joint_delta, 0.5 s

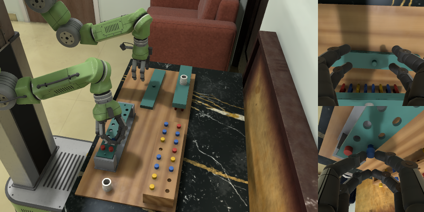R joints -19 -26 35 98 116 119 114, 425 -184 822, 27 -33 -91, 77 64 0, 11, tips 18 -14 146, 18 13 146, -18 8 144, -18 -6 143. L joints 4 -12 30 94 121 147 27, 426 223 823, 0 0 -100, 0 100 0, 71, tips 18 43 146, 18 -43 146, -18 -43 146, -18 43 146. Torso joints 721. Base. Camera 668 -792 1597, -11 72 -69, 98 18 4

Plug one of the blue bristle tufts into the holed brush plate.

R499503487499512480517489t500508497i500490496m500498499r500502499 L500500500500500500500501t500501500i500500500m500499500r500500500 B500500500
